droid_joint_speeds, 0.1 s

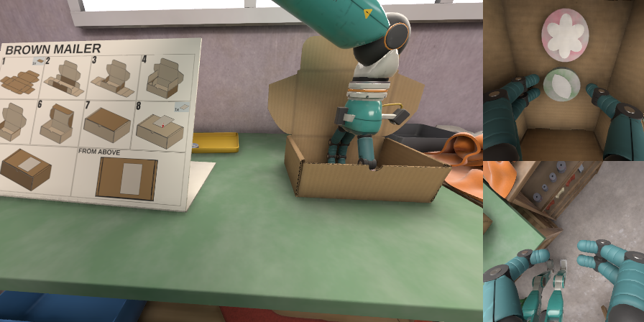R joints 98 74 -77 108 -90 75 -30, 515 -227 999, 26 6 -96, -3 -100 -8, 36, tips 0 -27 130, 12 26 131, -12 26 131. L joints 109 43 -111 73 -66 62 -95, 567 155 869, 0 0 -100, -75 -66 0, 70, tips 0 43 145, 12 -44 146, -12 -44 146. Torso joints 464. Base. Head 46 24. Camera 171 66 1047, 64 65 -41, 72 -70 0

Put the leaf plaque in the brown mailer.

[0.00, 0.00, 0.00, 0.00, 0.00, 0.00, 0.00, 0.72, 0.000, 0.000, 0.000, 0.000, 0.000, 0.000, 0.000, 0.000, 0.000, 0.01, -0.01, 0.01, -0.02, 0.01, 0.02, -0.01, 0.41, 0.000, 0.000, 0.000, 0.000, 0.000, 0.000, 0.000, 0.000, 0.000, 0.000, 0.000, 0.000, 0.00, 0.00, 0.00]
